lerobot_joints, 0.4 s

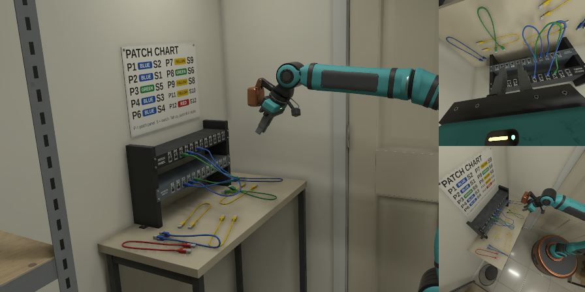R joints -7 -10 95 0 63 1, 658 72 287, 53 6 -85, -11 99 1, 23. Camera -175 1374 599, 60 -76 -23, -79 -61 -6
{"j1.pos": -6.9, "j2.pos": -10.2, "j3.pos": 95.1, "j4.pos": -0.1, "j5.pos": 62.9, "j6.pos": 0.8, "grip.pos": 21}

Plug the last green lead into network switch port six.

{"j1.pos": -2.5, "j2.pos": -13.9, "j3.pos": 97.5, "j4.pos": 2.4, "j5.pos": 65.3, "j6.pos": -4.1, "grip.pos": 21}
